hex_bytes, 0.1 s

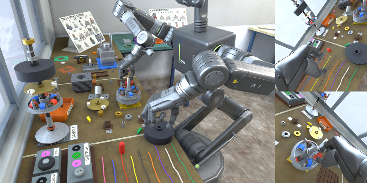R -50 449 884, 0 100 0, -94 0 -34, 5, tips 15 32 124, 16 59 125, 7 45 63, -10 42 56, -22 42 51. L 74 379 470, 0 100 0, 97 0 -24, 34, tips 15 -22 125, 24 -71 126, 6 -71 125, -10 -41 66, -21 -39 60. Base. Camera 555, 1 50 87, 100 -1 0

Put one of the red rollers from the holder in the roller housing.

802801822800800800FFF800800800800800800800800800800800800800800800800800800800800800A5E800800800800800800800800800800800800800800800800800800
